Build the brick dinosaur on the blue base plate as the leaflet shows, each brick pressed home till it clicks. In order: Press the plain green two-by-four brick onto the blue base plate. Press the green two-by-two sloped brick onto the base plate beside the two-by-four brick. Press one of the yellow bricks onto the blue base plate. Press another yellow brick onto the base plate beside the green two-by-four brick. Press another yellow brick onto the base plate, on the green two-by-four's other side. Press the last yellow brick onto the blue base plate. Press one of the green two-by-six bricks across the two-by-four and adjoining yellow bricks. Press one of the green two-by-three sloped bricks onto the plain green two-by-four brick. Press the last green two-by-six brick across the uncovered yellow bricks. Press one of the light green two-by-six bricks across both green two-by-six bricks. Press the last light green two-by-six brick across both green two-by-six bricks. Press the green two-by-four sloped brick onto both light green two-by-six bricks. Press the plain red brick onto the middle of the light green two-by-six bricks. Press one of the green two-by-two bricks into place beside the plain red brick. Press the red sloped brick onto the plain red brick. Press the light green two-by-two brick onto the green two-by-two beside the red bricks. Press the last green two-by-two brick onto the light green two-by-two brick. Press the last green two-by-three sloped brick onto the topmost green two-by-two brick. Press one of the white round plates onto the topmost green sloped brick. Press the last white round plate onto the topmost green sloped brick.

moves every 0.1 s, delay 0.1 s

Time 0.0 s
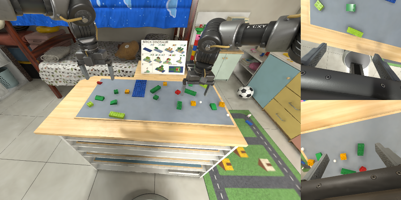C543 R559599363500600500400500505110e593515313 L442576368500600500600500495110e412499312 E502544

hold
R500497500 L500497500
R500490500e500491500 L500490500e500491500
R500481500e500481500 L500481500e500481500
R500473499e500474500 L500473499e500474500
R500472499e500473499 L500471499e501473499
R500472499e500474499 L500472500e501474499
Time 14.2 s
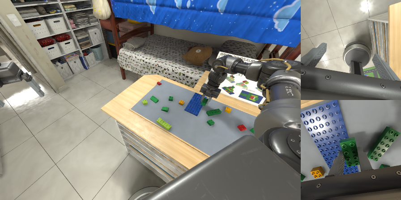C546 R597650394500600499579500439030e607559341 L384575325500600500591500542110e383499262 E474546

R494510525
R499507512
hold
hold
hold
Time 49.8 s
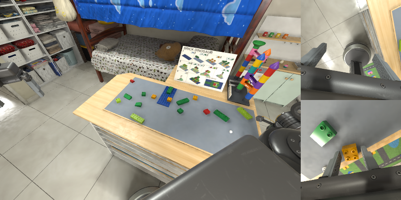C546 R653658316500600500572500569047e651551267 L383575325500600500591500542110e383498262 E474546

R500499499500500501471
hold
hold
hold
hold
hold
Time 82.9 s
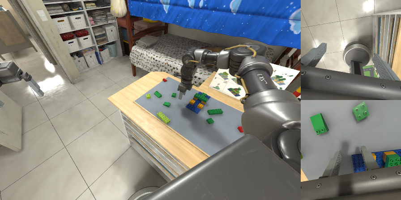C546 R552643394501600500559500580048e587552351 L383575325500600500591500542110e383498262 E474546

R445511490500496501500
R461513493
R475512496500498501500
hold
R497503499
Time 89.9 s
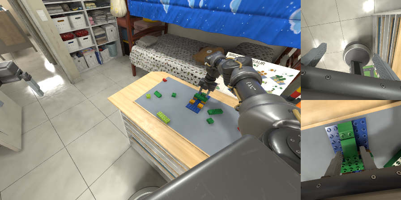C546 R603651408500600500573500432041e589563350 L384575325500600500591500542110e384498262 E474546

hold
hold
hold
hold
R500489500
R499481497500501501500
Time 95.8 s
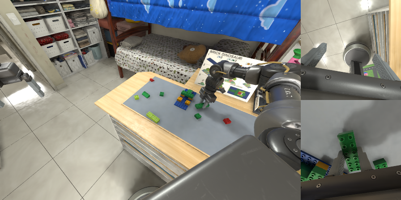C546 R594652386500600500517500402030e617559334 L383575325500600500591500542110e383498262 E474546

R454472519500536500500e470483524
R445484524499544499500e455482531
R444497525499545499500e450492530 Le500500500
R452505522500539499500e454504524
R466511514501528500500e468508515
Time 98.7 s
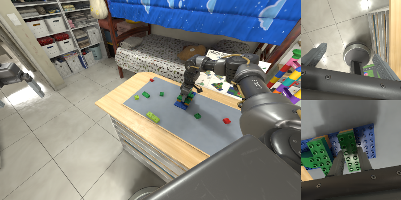C546 R565652399500600500441500419031e591559350 L384576325500600500591500542110e383499263 E474546

R500500500
hold
R500499499
hold
hold
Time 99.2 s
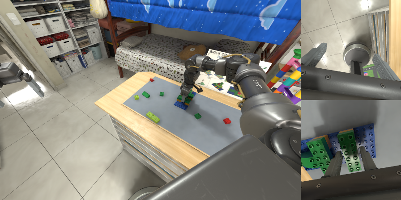C546 R565652398500600500441500419042e592559350 L384575325500600500591500542110e383498262 E474546

hold
hold
hold
R500488499
R497478498501500500500
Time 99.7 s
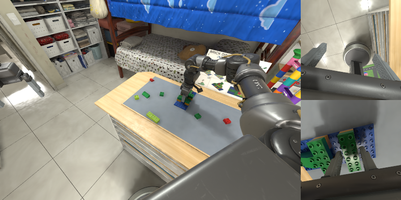C546 R565651398500600499441500419042e592559349 L384576325500600500591500542110e383498262 E474546

R482473489501501500500e505481499
R464477477500503500506e498479501
R447484467499504500500e487478505
R440492463499505500500e479486507
R436498460500505500500e474493509
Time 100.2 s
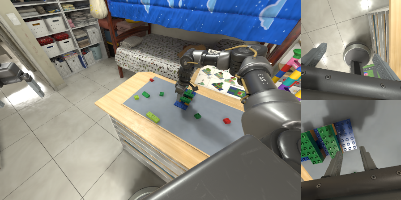C546 R548642388500600500437500422048e589550351 L384576325500600500591500542110e383499262 E474546

R435502459500505500500e467499510
R436504460500505500500e460496511
R437508461499505500500e452501510
R442510464499505500500e455505509
R449512468499504501500e460510506
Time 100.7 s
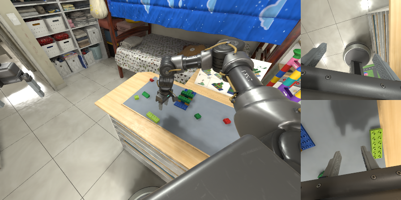C546 R517644370501600500431501428048e570550355 L384575325500600500591500542110e383498262 E474546

R464512478500503501500
R478512486
R491508494500501500500
R497504497
hold
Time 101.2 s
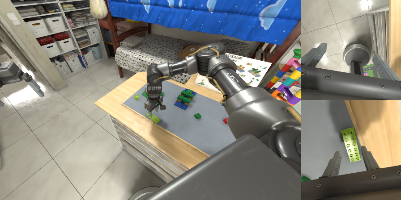C546 R506648363500600500429500430048e560553356 L384575325500600500591500542110e383498262 E474546

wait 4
R501500500
hold
hold
hold
R499509500500499500500
R498517499500498500500
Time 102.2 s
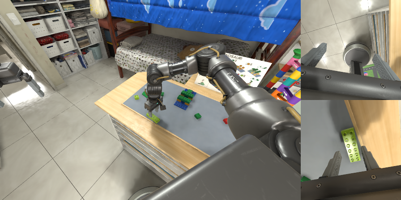C546 R507649363500600500429500430048e561553356 L384575325500600500591500542110e383498262 E474546

R499522499
R499520500
R500515500
R500509500
R500504500
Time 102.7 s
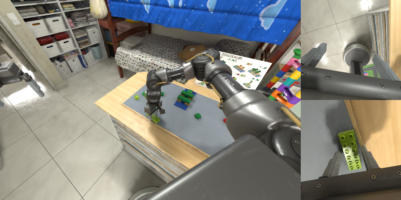C546 R506658363500600500430500428048e559559356 L384575325500600500591500542110e383498262 E474546

hold
hold
R500500499500500500471
hold
hold
hold
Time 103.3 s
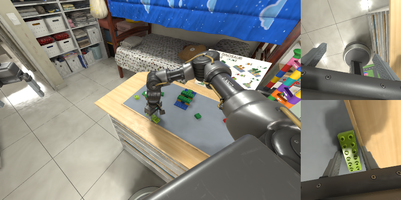C546 R506658363500600500430500428032e559560356 L384575325500600500591500542110e383498262 E474546

hold
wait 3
R500489500
R503479502500498500500
R515470510500488500500
R532470519500477500500e530472499
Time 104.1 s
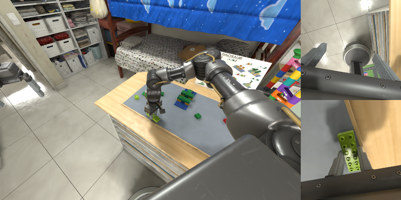C546 R507653363500600500432500427030e562555356 L384575325500600500591500542110e383498262 E474546

R547474529500466500500
R556480534500460500500
R560486537500456500500
R561489537500454500500e539484490
R560492537500454499500e531486491
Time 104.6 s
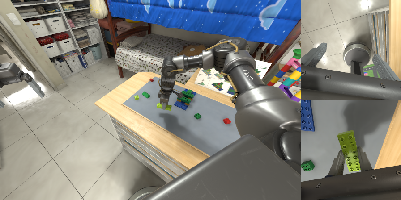C546 R531643378499600500485500401030e581546353 L383576325500600500591500542110e383499262 E474546

R561493537500454499500
R561494538501454500500e524497492
R561499537501455500500e521507493
R556501534501458500500e512509496
R548504529500463499500e506512499
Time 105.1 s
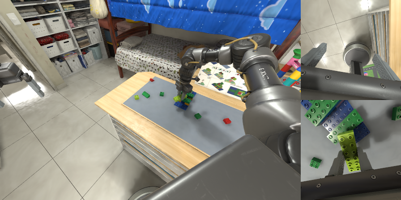C546 R560640395499600500556500417030e592544349 L384575325500600500591500542110e383498262 E474546

R534507521501473499500
R522509513501483499500
R509506506500492500500
R503503503500496500500
hold
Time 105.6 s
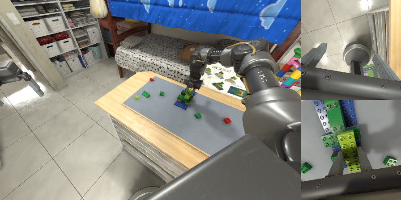C546 R573643403500600500581500441030e591548350 L384575325500600500591500542110e383498262 E474546

hold
hold
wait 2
R499499499
hold
hold
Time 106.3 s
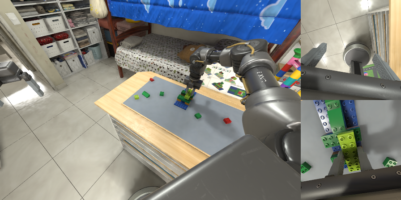C546 R573643403500600500581500442030e591547350 L384575325500600500591500542110e383498262 E474546

hold
R499505500
R499510500
R499509499
R500504499
R501502499
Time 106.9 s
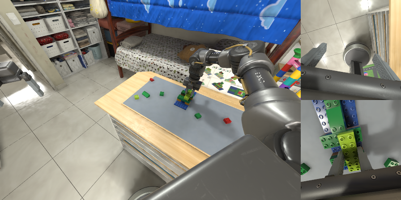C546 R573645403500600500581500441031e591549350 L384575325500600500591500542110e383498262 E474546

R501502500
Re500504500
R500502501
R500506501
R501509500
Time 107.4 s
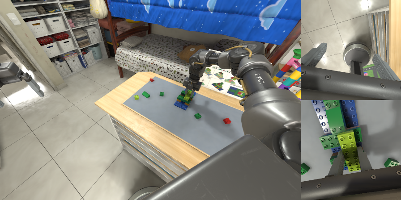C546 R573647403500600500581500441030e591551350 L383576325500600500591500542110e383499263 E474546

R501512500
R501515500
R501515500
hold
hold
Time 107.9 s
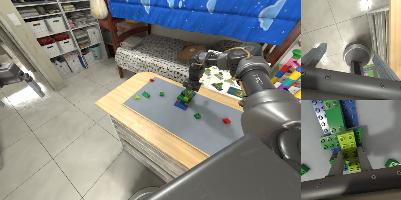C545 R573647404500600501581500441031e591552351 L384576325500600500591500542110e383499264 E474546

R501506500
R500501499499500500511
R500500499
hold
hold
R499498499
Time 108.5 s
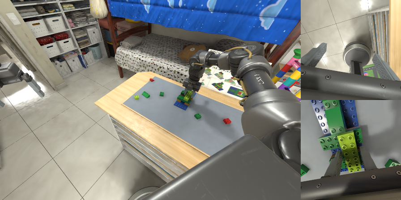C546 R573648402500600500581500441042e591551349 L384576325500600500591500542110e383498262 E474546

hold
hold
hold
hold
hold
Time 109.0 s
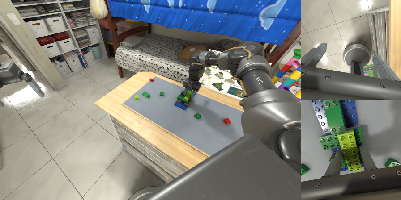C546 R573647402500600500581500441042e591551350 L384576325500600500591500542110e383498262 E474546

R500489500
R503480498500501500500
R518475490500504500500
R536479479500508500540
R553486471500511500540
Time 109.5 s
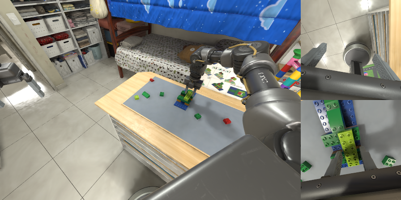C546 R575641401500600500580500440042e595548348 L384576325500600500591500542110e383498262 E474546

R560492466500513500540
R563497464500513500540
R562499465500513500534
R562501465500513500500
R562502465500513500500
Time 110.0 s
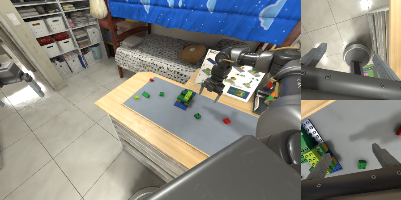C546 R605637384500600500565500424110e624548327 L383576325500600500591500542110e383499262 E474546

R563503464500513500500
R563503464499513500500
R562504465499514500500
R562505464500514500500
R561506465500513499500
